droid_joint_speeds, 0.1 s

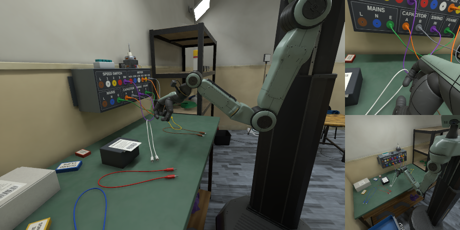R joints 59 8 119 -7 -84 46, 379 -471 930, 43 -7 -90, -15 -99 0, 13, tips 22 34 129, 23 80 131, 8 52 90, -13 48 79. Torso joints 636. Base. Camera 868 90 1173, -69 -67 -28, -69 73 -3

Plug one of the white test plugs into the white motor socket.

[-0.12, -0.24, -0.07, 0.56, 0.31, -0.68, 0.89, 0.000, 0.000, 0.000, 0.000, 0.000, 0.000, 0.000, 0.000, 0.000, 0.000, 0.000, 0.000, 0.000, 0.000, 0.000, 0.00]
